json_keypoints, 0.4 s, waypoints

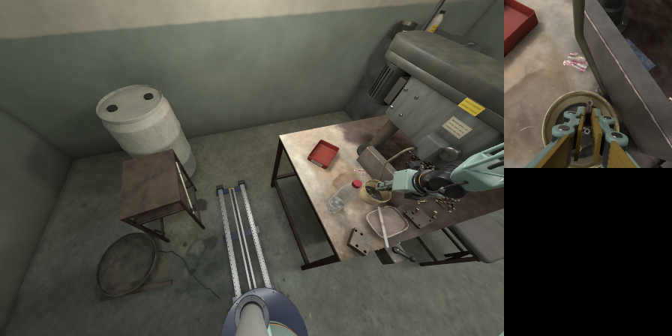R 721 503 97, 21 37 -91, 87 -49 0, 10. Base. Camera -3 279 841, 14 55 -83, 97 -24 0
{"arm": {"points": [696.1, 459.1, 206.0, 707.5, 510.5, 97.1, 734.0, 495.7, 97.1]}, "base": [0.0, 0.0, 0.000]}

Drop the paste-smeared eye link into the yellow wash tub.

{"arm": {"points": [696.5, 460.3, 189.4, 712.7, 509.3, 80.7, 730.4, 499.4, 80.7]}}
